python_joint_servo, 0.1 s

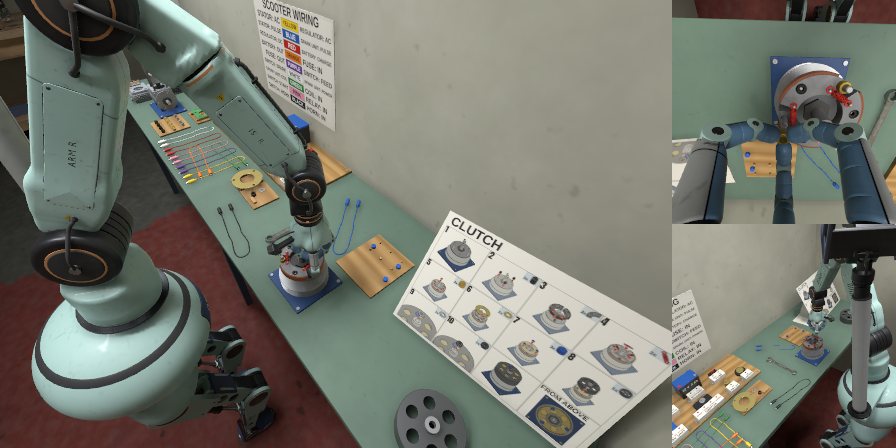R joints 23 16 128 6 30 -90, 331 -145 136, 0 1 -100, 47 88 1, 8, tips 0 -13 132, 10 6 132, -10 6 132. Torso joints 289. Base. Camera 109 -535 736, 41 55 -73, 79 -61 -2
arm.servo_j([0.405, 0.275, 2.234, 0.109, 0.523, -1.573])
arm.gripper.move(0.008)
arm.move_thumb(0.000, -0.013, 0.132)
arm.move_index(0.010, 0.006, 0.132)
arm.move_middle(-0.010, 0.006, 0.132)
torso.move(0.289)
base.move(0.000, 0.000, 0.000)

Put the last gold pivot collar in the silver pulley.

arm.servo_j([0.399, 0.295, 2.236, 0.098, 0.508, -1.582])
arm.gripper.move(0.000)
arm.move_thumb(0.000, -0.008, 0.129)
arm.move_index(0.006, 0.002, 0.129)
arm.move_middle(-0.005, 0.001, 0.128)
